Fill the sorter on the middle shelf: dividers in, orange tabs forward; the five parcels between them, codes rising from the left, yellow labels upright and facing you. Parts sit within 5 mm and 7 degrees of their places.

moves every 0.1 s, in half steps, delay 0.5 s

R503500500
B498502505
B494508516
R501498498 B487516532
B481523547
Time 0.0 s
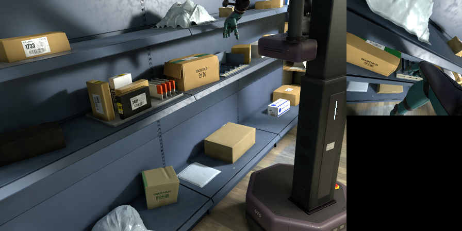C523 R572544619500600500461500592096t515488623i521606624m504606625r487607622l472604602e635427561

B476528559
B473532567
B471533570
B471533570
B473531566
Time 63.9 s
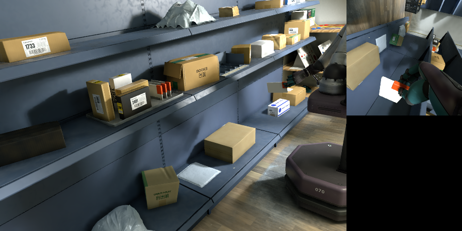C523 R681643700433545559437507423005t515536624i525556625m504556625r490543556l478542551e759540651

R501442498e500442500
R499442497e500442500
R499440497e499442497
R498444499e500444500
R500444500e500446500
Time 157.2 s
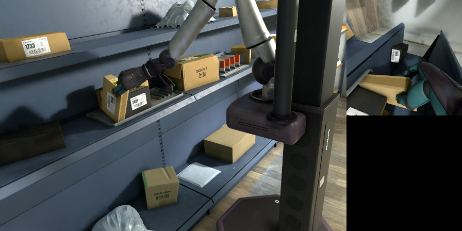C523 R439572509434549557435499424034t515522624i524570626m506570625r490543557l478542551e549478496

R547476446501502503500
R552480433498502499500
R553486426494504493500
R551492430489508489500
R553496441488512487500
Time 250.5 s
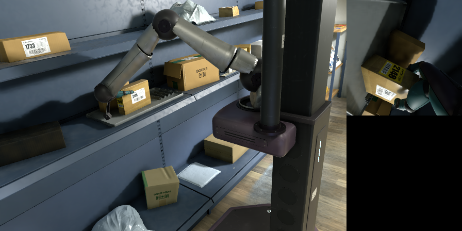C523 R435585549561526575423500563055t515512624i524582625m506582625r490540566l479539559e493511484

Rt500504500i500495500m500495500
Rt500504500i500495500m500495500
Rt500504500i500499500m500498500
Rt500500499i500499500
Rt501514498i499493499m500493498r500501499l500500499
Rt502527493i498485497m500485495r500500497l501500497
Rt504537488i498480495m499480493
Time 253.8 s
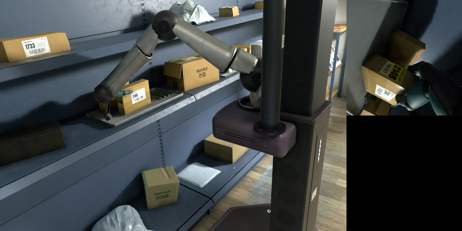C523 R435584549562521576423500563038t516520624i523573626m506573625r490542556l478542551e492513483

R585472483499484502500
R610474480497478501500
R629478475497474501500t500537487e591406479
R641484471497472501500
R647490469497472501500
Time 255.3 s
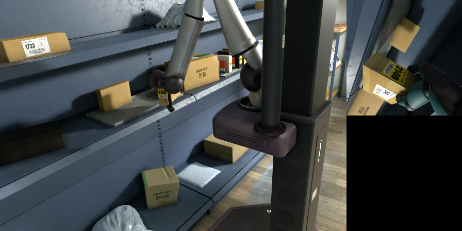C523 R486575538530518594405500530038t514521624i523573626m506573626r490543556l478542551e530479476

hold
B500498500
B499493500
B497485500
B496476500
B495468500
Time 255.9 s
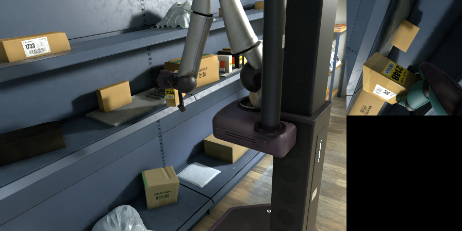C523 R490575537527519594404500527038t514521624i523573626m506573626r490543556l478542551e531479476

B494461501
B492455501
B491449501
B491444500
B490439500
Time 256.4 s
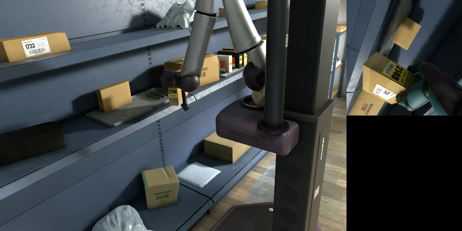C523 R496575541527519594404500527038t514521624i523573626m506573626r490543556l478542551e539479481

B489435500
B489432501
B489430501
B488429501
B488429501
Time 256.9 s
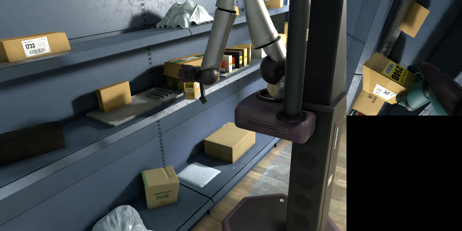C523 R517575558527519595404500527038t514521624i523573626m506573626r490543556l478542551e562479499

B488430501
B489431500
B489434500
B490438501
B490442501
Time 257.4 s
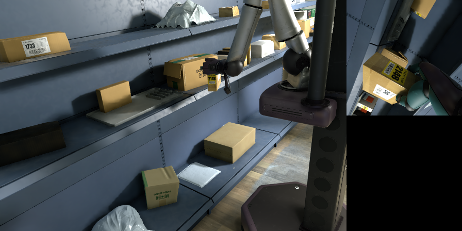C523 R547575580527519595404500527038t514521624i523573626m506573626r490543556l478542551e592479522

B491447501
B492453500
B493460500
B494467500
B496474501
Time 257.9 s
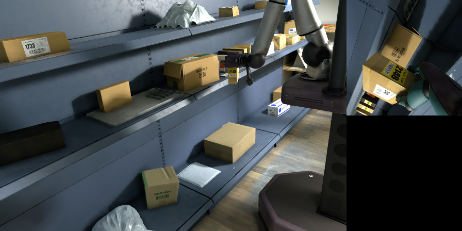C523 R575575602526519595404500527038t514521624i523573626m506573626r490543556l478542551e619479543

B497482500
B498490500
hold
hold
hold
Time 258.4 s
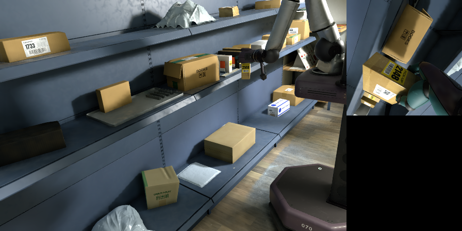C523 R593575616526519595404500527038t514521624i523573626m506573626r490543556l478542551e636479556

hold
hold
R506498516502492501500
R511500537502484501500
R518502566502472501500
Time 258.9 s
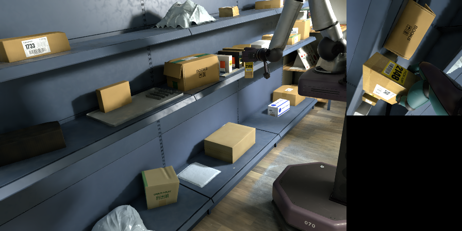C523 R596575618526519595404500526038t514521624i523573626m506573626r490543556l478542551e638479557

R524504588502464501500
R531506597502458501500
R537506598503454499500
R545508595503452499500
R552506589503450499500
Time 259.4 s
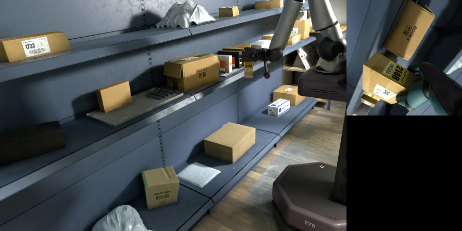C523 R596575621521518596402500522038t514521624i523573626m506573626r490543556l478542551e638478559

R557508587500448500500
R561508588502444501500
R565508593502440501500
R564508594502438501500
R561506593502436501500
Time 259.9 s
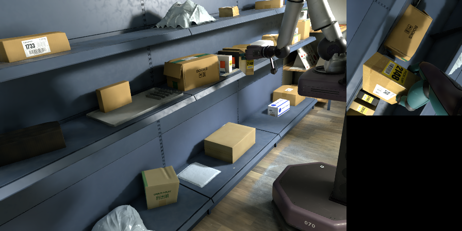C523 R601576641492516598400500492038t514521624i523573626m506573626r490543556l478542551e640480573

R551506584502440501500
R539508577502444501500
R526508561502454501500
R516508546502466501500
R509504525502480501500
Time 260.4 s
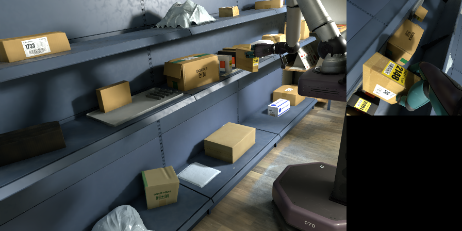C523 R610578659455515588411499454038t514521624i523573626m506573626r490543556l478542551e642488596

hold
hold
hold
hold
hold
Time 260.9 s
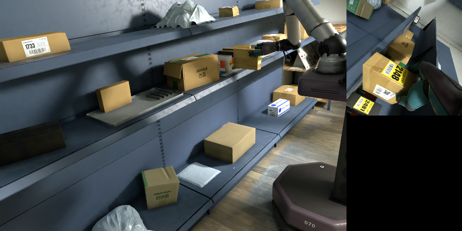C523 R616580672428515568431499427038t514521624i523573626m506573626r490543556l478542551e644499612

hold
R499498497
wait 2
R495498496
R488498497502498501500t503536487i499480494
R484496502
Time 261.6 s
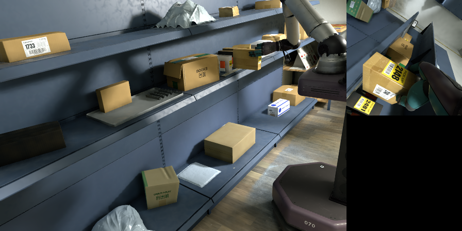C523 R616580672427515566433500426038t514521624i523573626m506573626r490543556l478542551e644500613

R481496509
R479496513
R481498514
R487498510
hold
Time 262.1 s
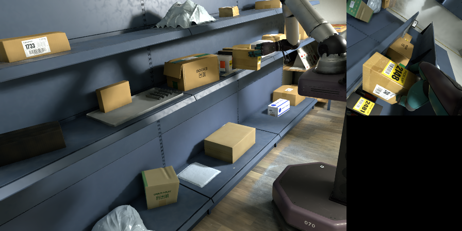C523 R614580672426514566433500425037t514520624i524573625m506573626r490543556l478542551e644500613

hold
hold
hold
R485504511
R470510524
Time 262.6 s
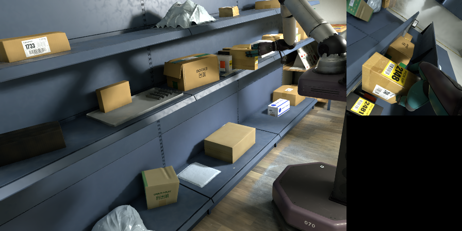C523 R611580675426514566434500425038t514520624i525573625m506573626r490543556l478542551e643501613

R453514539501502503500
R446514547
R443510548
R446506547t504537487i497481495m499480492
R456506538
R468508525499500502500
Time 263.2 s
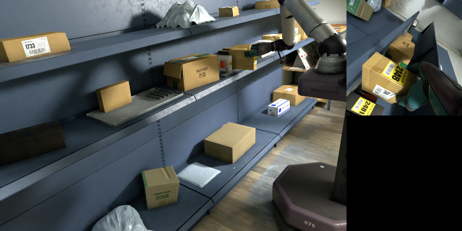C523 R608581677426514566434500425038t514520624i525573625m506573626r490543556l478542551e642503614

R481506514
hold
hold
hold
hold
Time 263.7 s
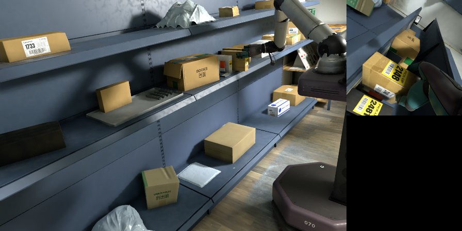C523 R597584687426514566433500426038t515520624i524573625m506573626r490543556l478542551e639508617

R500496500502500501500
R500496500503500499500
hold
R501500498503500499500
hold
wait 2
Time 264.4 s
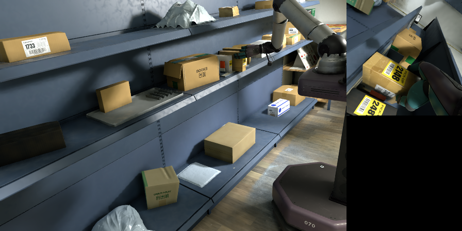C523 R596584688426514566433499426038t515520624i524573625m506573626r490543556l478542551e638509618

R503496499502500501500
hold
R503496499503500499500
R501500498
R501500498
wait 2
Rt501520496i499490498m500490497
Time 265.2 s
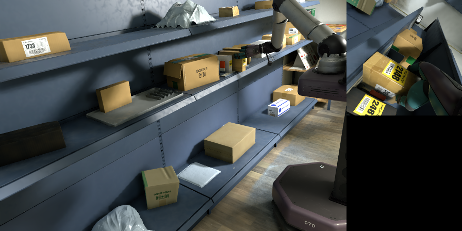C523 R596584688426514566433501426038t515520624i524573625m506573626r490543556l478542551e638508617

R503500499t501500500i500499500m500499500
Rt500498500i500502500m500502500
Rt500496500i500504500m500504500
Rt500492499i500508500m500508499r500499502l500499501
Rt500494500i500508500m500507499r500498506l501497503
Rt500497500i500504500m500503499r500499504l500499504
Rt500501500i500499500r500497504l500499503
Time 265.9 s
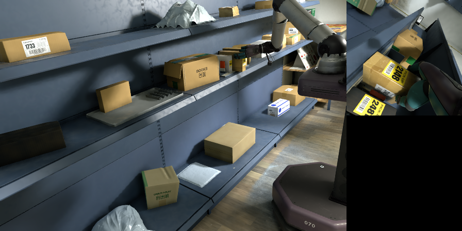C523 R596584688427513567433502426041t515518624i524574625m506574626r490543556l478542551e638508617

Rr500499505l500501504
Rl501499505
hold
Rr500500502
R508496490
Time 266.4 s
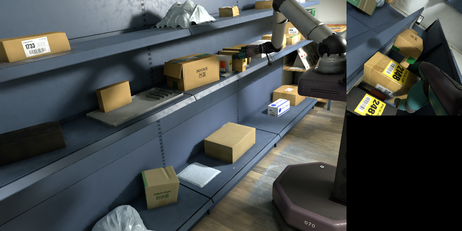C523 R596584688427513567433502426054t515512624i524582625m506581625r490541560l478540554e638509617

R525494478r500500501
R542492461
R555490452
R557488448
R551490452
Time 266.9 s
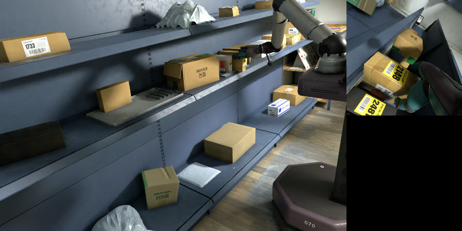C523 R596584688427513567433502426052t515513624i524580625m506581625r490540566l479539559e638508617

R538492462497496497500
R522496473492488492500
R507500479488478486500
R498504480484468480500
R494506478480462474500
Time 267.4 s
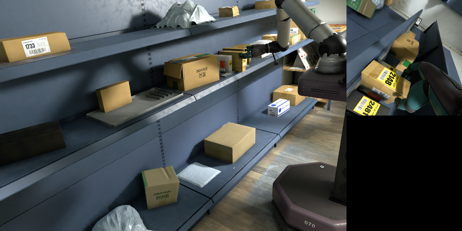C523 R605583679427513567433502426052t515513624i524580625m506581625r490540566l479539559e641504615

R495506476479458472500
R494506478481460473500
R496506483486468477500
R496504488492478484500e498506504
hold
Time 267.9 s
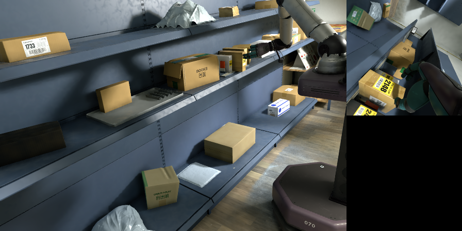C523 R607583674419526554445501417052t515513624i524580625m506581625r490540566l479539559e641503614

hold
hold
hold
R491498505
R481498509
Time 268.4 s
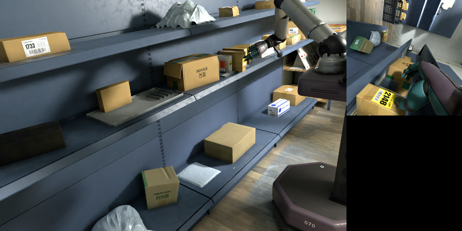C523 R606585670415542533464500407052t515513624i524580625m506581625r490540566l479539559e639505615

R472498514
R473498519
R473498523
R472498525t499499501
R472498525
R472498525
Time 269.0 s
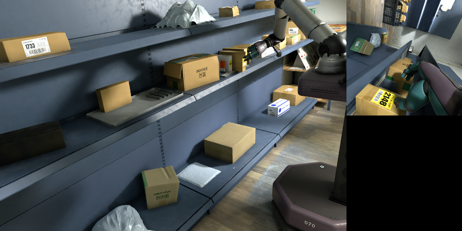C523 R604585671415542532464500407052t515514624i524580625m506581625r490540566l479539559e639505615

R475498524
R475498524t499498500
R481500520
R485500515
R490500509
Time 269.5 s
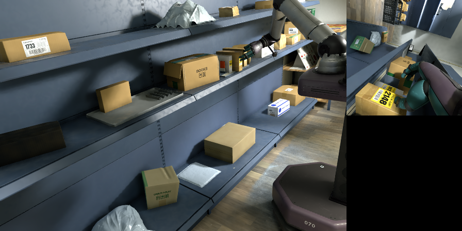C523 R599585676415542532464500407051t516515625i524580625m506581625r490540566l479539559e638508617

hold
R497498501t499497500
hold
hold
R514498487t499497499i500501500
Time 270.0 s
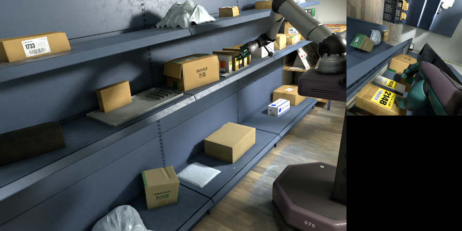C523 R594585680415542533464500407051t515515625i524580625m506581625r490540566l479539559e637511618

R527498472
R528498464500504496500t499499500
R517494459497508492500t500501500
R500492454494516484500
R486488446488522478500
R476484433485530470500
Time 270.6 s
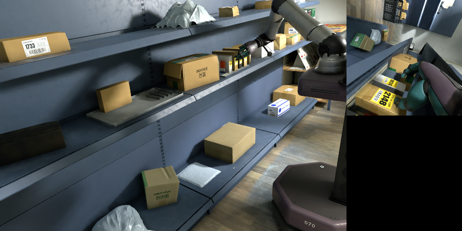C523 R594585680415542533464500407053t515512624i524580625m506581625r490540566l479539559e637510618

R472482423480536465500
R468480417478540465500
R468480417473542465500
R468480417471542466500
R467480419470542468500
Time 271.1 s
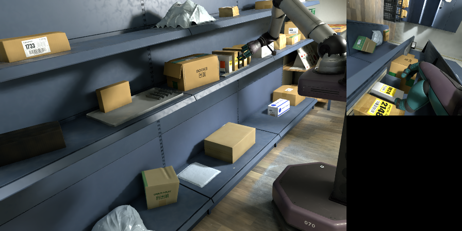C523 R596584671423551538456500410053t514512624i524581625m506581625r490540566l479539559e635500607

R467480419468542467500
R464480420467542471500
R466482421464544472500
R466482421463544476500
R468482421462542477500
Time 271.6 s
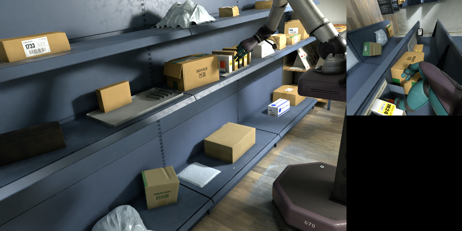C523 R590582656450574545432499426053t514512624i524581625m506581625r490540566l479539559e633486584

R467482423461542479500e506488444
R466484425459542483500
R468484426457542484500
R469484424456542486500
R471484425457544488500
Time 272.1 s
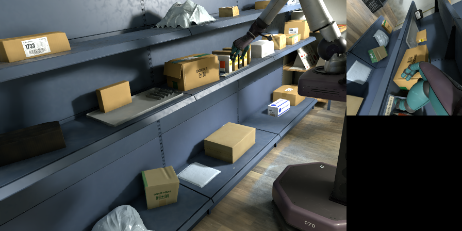C523 R584579639479591535414499449053t514512624i524581625m506581625r490540566l479539559e637480567

R471484425456544492500
R474486428457542495500
R474488433458540497500
R478490439461536499500
R484490450470528500500
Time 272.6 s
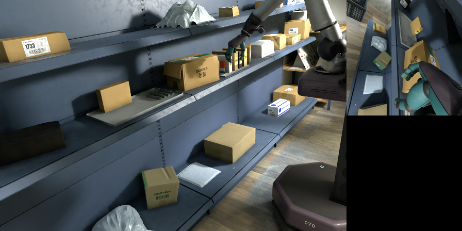C523 R578576623497599511403500476053t514512624i524581625m506581625r490540566l479539559e637479559

R489492463478520501500
R494494478486512503500
R498496488
hold
hold
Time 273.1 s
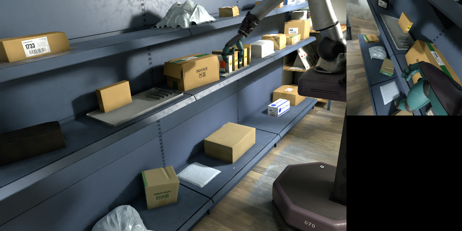C523 R572574609499598483400500505053t514512624i524581625m506581625r490540566l479539559e639478555

R504500500500500500500
hold
hold
hold
R504498502
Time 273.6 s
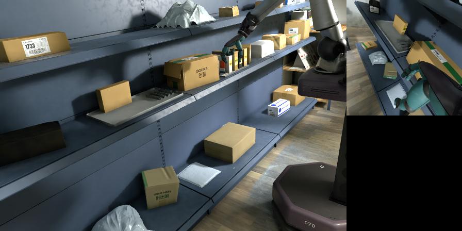C523 R571573604497597475401500512053t514512624i524581625m506581625r490540566l479539559e640478554

R506498502
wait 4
B501503500
B502510500
R501500498 B505521500
B508532500
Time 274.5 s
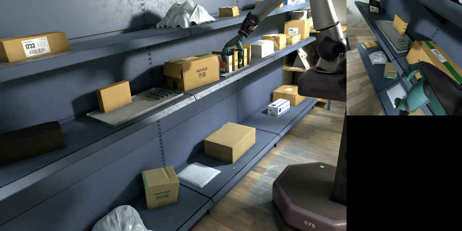C523 R571573605497597475401500512053t514512624i524581625m506581625r490540566l479539559e640478555

B510542500
B512551499
B513557499
B515562500
B515564500
B516565499
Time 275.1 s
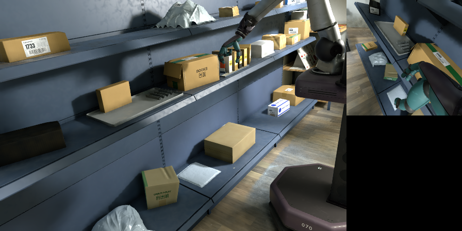C523 R563573599497597475401500512053t514512624i524581625m506581625r490540566l479539559e629478547

B515564499
B514561500
B513555500
B512548500
B510540500
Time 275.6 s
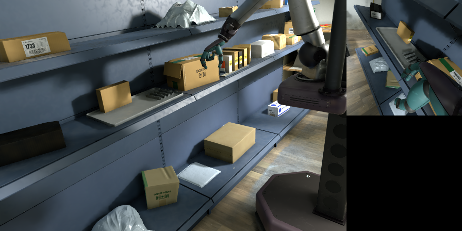C523 R535574581497597475401500512053t514512624i524581625m506581625r490540566l479539559e601478528

B507531500
B504520499
hold
hold
hold
